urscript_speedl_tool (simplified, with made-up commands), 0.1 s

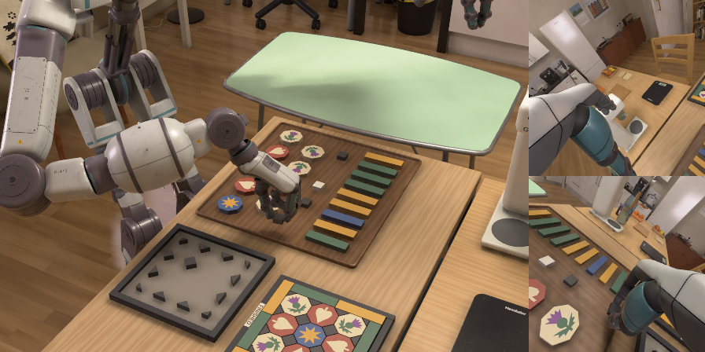R 19 1075 1310, 0 100 -1, 94 0 -35, 7, tips 21 38 153, 24 77 154, 9 54 81. L 371 636 1438, 0 100 0, -65 0 76, 119, tips 22 14 152, 30 -130 154, 6 -130 154. Camera 1135, -1 59 80, 100 1 0

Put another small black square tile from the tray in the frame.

right: speedl(in_tool([-0.214, -0.100, -0.004, 0.00, -0.03, -0.59]), a=5)
right: rq_move(255)
right: set_thumb([0.000, 0.000, 0.000])
right: set_index([0.000, 0.000, 0.000])
right: set_middle([0.000, 0.000, 0.000])
left: speedl(in_tool([0.000, 0.000, 0.000, 0.00, 0.00, 0.00]), a=5)
left: rq_move(0)
left: set_thumb([0.000, 0.000, 0.000])
left: set_index([0.000, 0.000, 0.000])
left: set_middle([0.000, 0.000, 0.000])
